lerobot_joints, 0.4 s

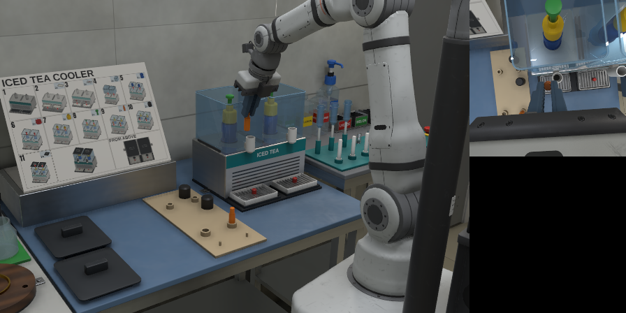R joints 15 9 106 2 42 -3, 582 -133 267, 38 -8 -92, -22 -98 0, 10. Torso joints 387. Camera -405 960 691, 64 -68 -35, -72 -69 2
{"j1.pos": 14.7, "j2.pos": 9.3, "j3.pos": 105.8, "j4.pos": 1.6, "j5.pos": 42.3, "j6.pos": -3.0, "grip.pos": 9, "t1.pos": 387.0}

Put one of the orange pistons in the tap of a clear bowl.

{"j1.pos": 17.3, "j2.pos": 11.6, "j3.pos": 104.8, "j4.pos": 3.3, "j5.pos": 40.7, "j6.pos": -8.3, "grip.pos": 0, "t1.pos": 387.0}
